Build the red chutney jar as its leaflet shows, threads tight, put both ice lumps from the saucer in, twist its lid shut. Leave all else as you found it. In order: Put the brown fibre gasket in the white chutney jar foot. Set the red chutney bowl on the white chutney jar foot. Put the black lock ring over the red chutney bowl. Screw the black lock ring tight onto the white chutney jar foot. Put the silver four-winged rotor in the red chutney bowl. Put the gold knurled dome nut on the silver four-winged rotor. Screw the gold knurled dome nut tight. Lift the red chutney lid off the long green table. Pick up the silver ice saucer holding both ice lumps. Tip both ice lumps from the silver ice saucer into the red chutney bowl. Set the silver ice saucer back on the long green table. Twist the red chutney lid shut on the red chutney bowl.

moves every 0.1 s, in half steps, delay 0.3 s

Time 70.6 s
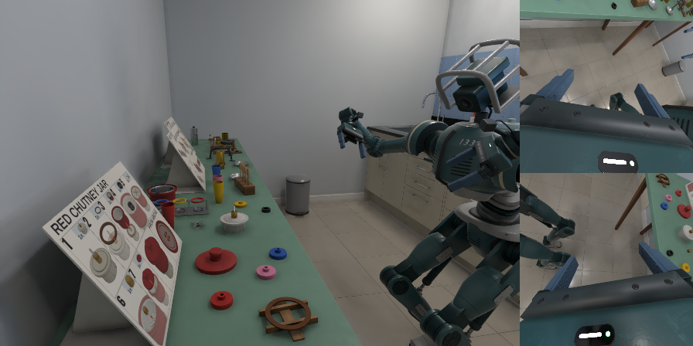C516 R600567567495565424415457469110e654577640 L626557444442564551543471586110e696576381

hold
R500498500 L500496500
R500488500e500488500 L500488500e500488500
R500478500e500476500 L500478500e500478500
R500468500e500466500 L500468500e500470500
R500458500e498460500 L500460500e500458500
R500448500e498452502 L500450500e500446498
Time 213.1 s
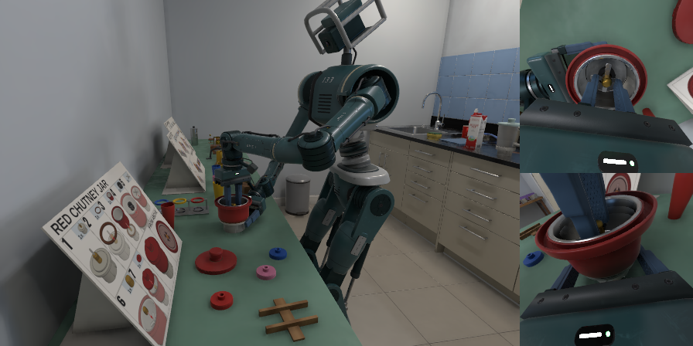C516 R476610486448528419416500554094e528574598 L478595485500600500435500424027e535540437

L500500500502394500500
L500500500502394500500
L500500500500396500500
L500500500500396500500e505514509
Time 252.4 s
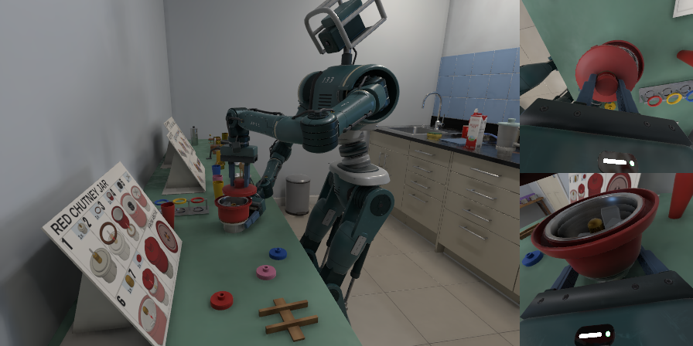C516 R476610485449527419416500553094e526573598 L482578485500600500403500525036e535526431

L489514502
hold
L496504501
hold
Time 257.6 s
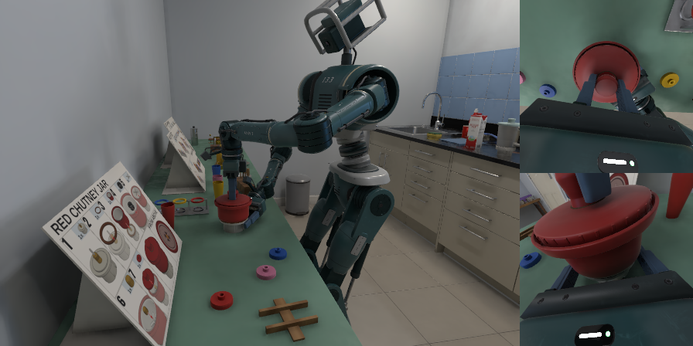C516 R476610485446527420417500556094e526573597 L478587485501600500501500600036e532527434

hold
hold
hold
hold
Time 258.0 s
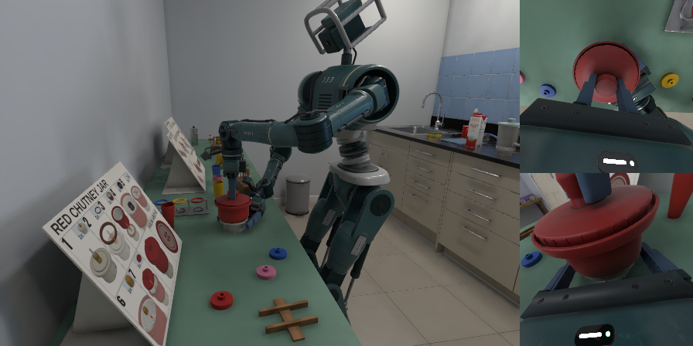C516 R476610485448527419416500554110e526573598 L478587485501600500500500600036e532527434

hold
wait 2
R514492523 L500472500
R530484548 L500442498500500502500
R543478566 L495428493498500510500e502466486
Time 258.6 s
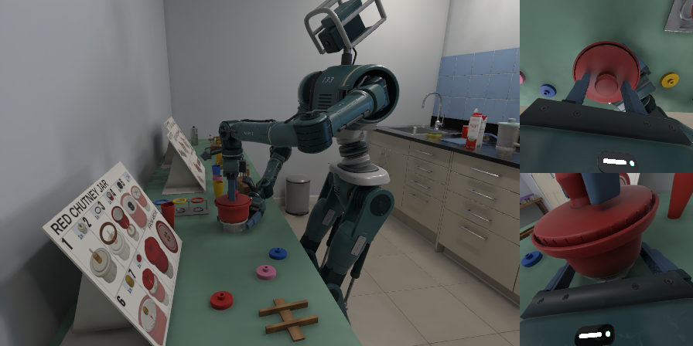C516 R476610485448527419416500554110e526573598 L478587485501600500501500600056e532527434

R546472575500502500500 L490434486499500516500e512466478
R527452576500506498500 L484458477500500524500
R502434569503510496500 L481482470500500533500
R481420562505514495500 L479492468502498537500
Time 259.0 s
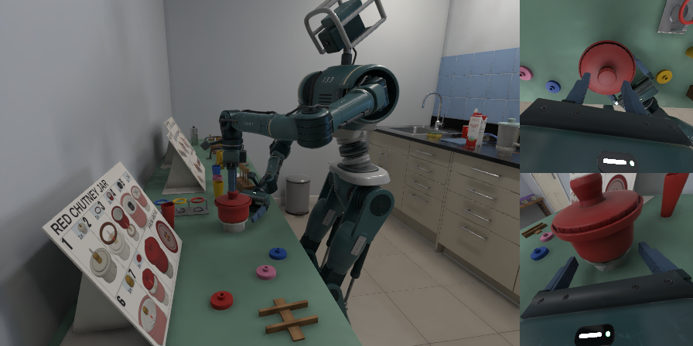C516 R482607494448527419416500554110e526572608 L477577485498600499501501600056e532523432

R472416558505516493500 L477494468502498537500
R466414555505516493500 L477494468500498536500
R464414555505518493500 L480494466500500536500
R464414557505518493500 L480492466500500536500
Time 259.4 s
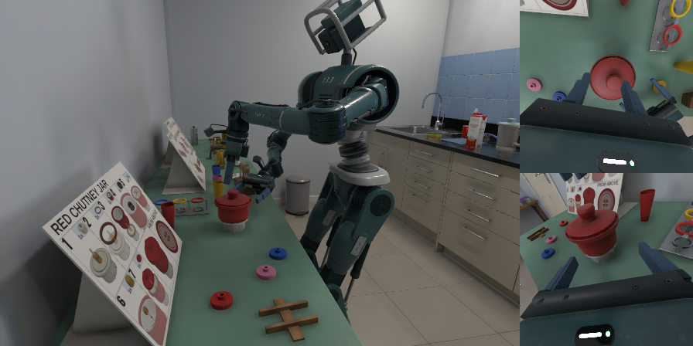C516 R484595509443531424420501560110e521566624 L473571479475597499500501600056e539520425

R463418559505518493500 L480490466500498536500
R458428568505520493500 L479490468500498536500
R454442577505520493500 L481490468502500537500
R450462587508522491500 L483492471500500533500
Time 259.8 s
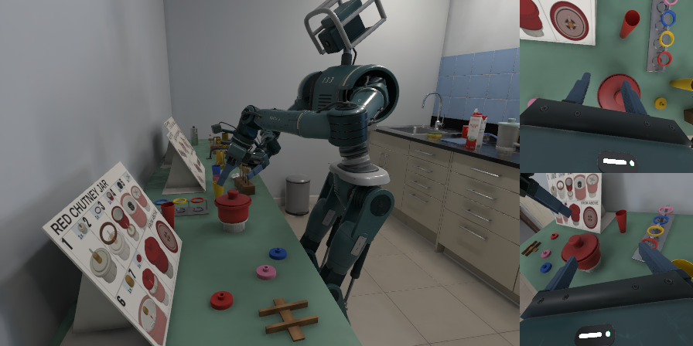C516 R477576522436537433429502570110e514554633 L469569471450587498499501600056e549521419

R445480592508522491500 L484492475501500529500
R443496594505520493500 L487492480500500524500
R443506596505520493500 L491494482501498520500
R445510596508522491500 L494496487500498514500
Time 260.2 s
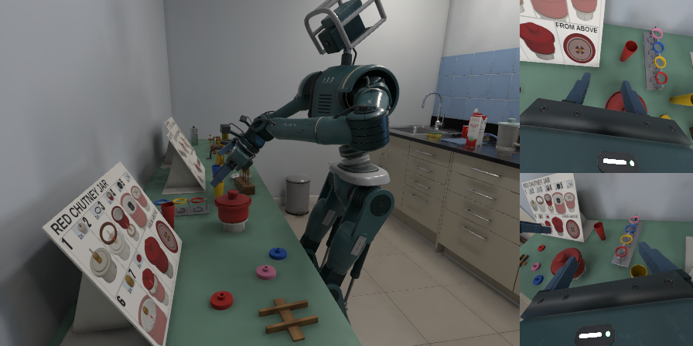C516 R466563541428545447442503581110e512540645 L464567464428569498498501600056e561523415

R447510594508520491500 L495496491500500510500
R450510589505518493500 L497498495
R454508579505518495500
R465506563505514495500
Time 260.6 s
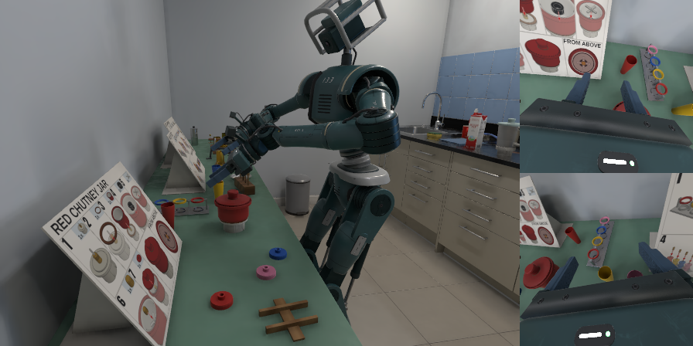C516 R455564559424551459454502589110e516534653 L463566460420559497497501600056e564523414

R473506550505510495500
R479504539503508496500
R483502529502506498500
R491502515
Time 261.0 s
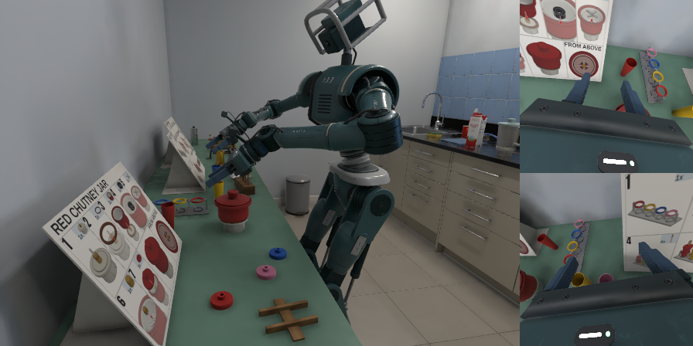C516 R446565576422555470465501594110e520529659 L462566460418557497497500600056e565524414

R497502506500502500500
L500500500500500502500
R500500500
L500500500500500500500
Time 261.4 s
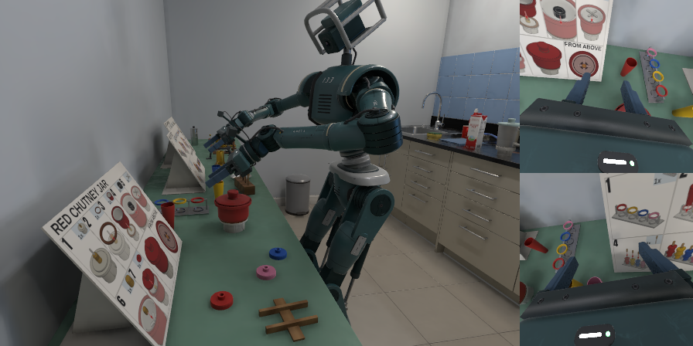C516 R442566582422557475469500595110e521527661 L462566460418558497497500600056e565524414

hold
hold
hold
hold
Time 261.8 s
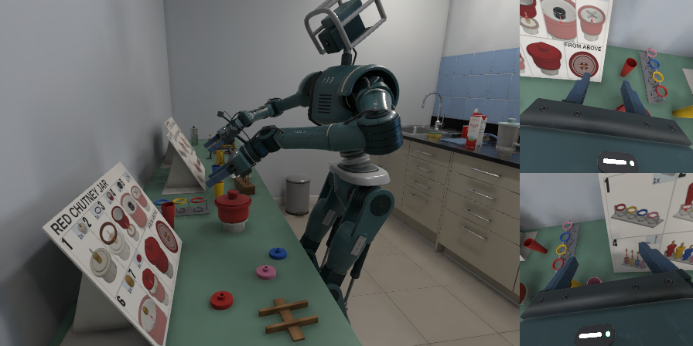C516 R442566582422557475470500595110e521527661 L462566460418557497497500600056e565524414

hold
hold
hold
hold
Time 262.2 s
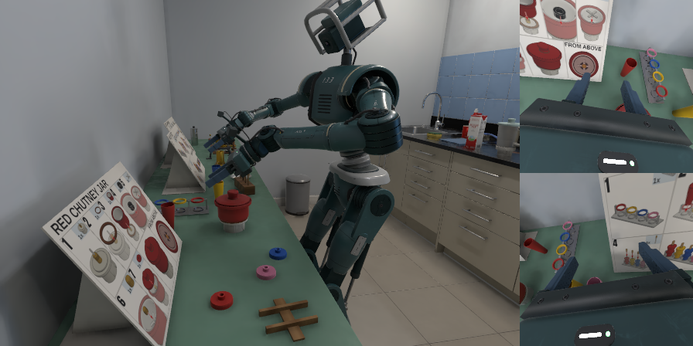C516 R442566582422557475470500595110e521527661 L462566460418557497497500600056e565524414

hold
hold
hold
hold
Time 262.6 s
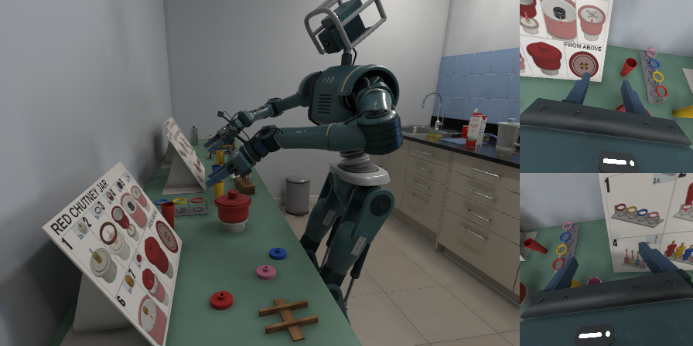C516 R442566582422557475470500595110e521527661 L462566460418557497497500600056e565524414

done
